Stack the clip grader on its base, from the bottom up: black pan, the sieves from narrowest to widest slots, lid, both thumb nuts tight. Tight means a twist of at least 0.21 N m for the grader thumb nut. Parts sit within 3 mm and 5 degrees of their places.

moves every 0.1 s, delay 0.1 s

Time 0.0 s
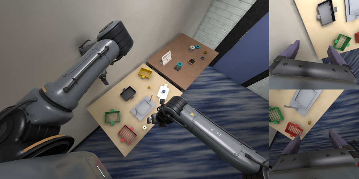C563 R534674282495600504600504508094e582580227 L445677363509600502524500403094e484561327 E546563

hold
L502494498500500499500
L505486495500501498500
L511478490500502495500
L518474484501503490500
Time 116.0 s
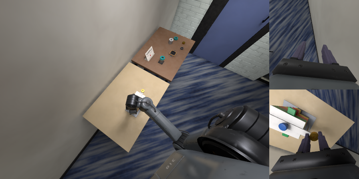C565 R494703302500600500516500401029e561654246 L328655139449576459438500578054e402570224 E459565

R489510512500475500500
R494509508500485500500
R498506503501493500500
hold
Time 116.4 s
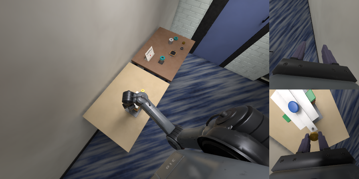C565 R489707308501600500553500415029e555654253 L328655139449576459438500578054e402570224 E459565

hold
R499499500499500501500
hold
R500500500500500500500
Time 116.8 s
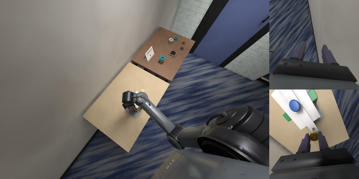C565 R489707308500600500555500416029e555654254 L328655139449576460438500578054e402570224 E459565

hold
hold
hold
R503502502
R505505504
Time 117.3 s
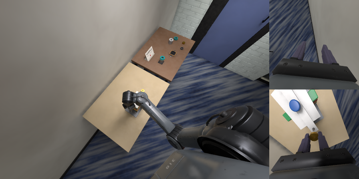C565 R489707308500600500555500416029e555654254 L328655139449576459438500578054e402570224 E459565

R506506504
R505504503
R503504501
R501503501
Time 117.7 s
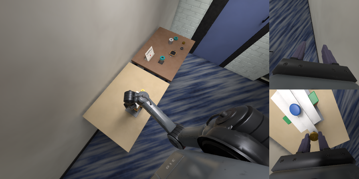C565 R491709310500600500555500416029e557654254 L328655139449576460438500578054e402570224 E459565

R500502500
R499501500
hold
hold
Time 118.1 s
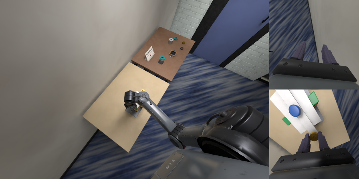C565 R491711310500600500555500416029e558654255 L328655139449576459438500578054e402570224 E459565

hold
R500501500
hold
R500502500
R500502500
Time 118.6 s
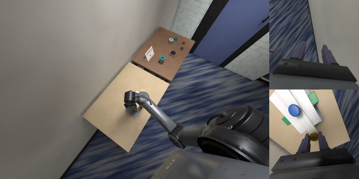C565 R491711310500600500555500416029e558654255 L328655139449576459438500578054e402570224 E459565

R500502500
R500503500
R500503500
R500502500
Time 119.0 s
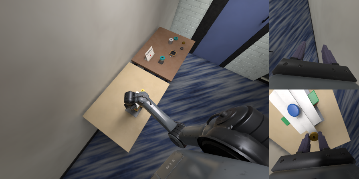C565 R491712310500600501555500416029e559654256 L328655139449576459438500578054e402570224 E459565

R500501500
hold
hold
R500501500501522500500
R500501500501545500500
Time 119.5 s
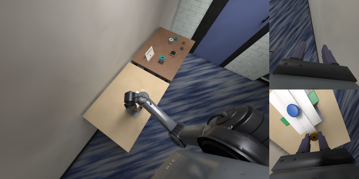C565 R491713310500600500555500416029e559654256 L328655139449576459438500578054e402570224 E459565

R500501501500552500500
R500501501500553500500
R500501501500553500500
R500501501500553500500
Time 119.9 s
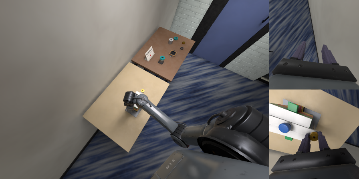C565 R491713310501600500495500400029e562655256 L328655139449576459438500578054e402570224 E459565

R500501501500552500500
R500500501500553500500
R501500501500553500500
R501500501500552500500
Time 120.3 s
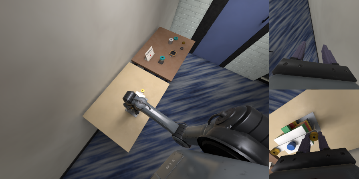C565 R491713310501600499418501443029e563655256 L328655139449576459438500578054e402570224 E459565

R501501501500552499500
R501501501500552499500
R501501500500552500500
R501501500500553499500
